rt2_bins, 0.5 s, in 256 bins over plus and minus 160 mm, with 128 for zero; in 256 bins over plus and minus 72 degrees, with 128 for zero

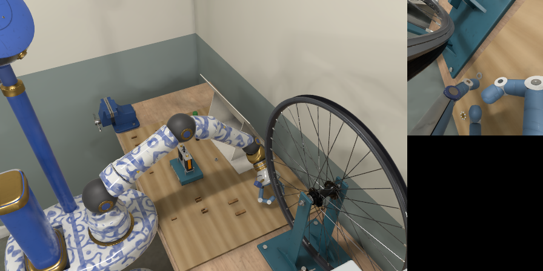R 667 -163 52, 12 -74 -66, -12 64 -76, 9, tips 0 0 147, 16 10 108, -16 10 108. Base. Camera 87 -810 1140, 29 69 -66, 90 -43 -4

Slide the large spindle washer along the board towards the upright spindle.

0 129 121 123 128 128 128 238 128 128 128 128 128 128 128 128 128 128 128 128
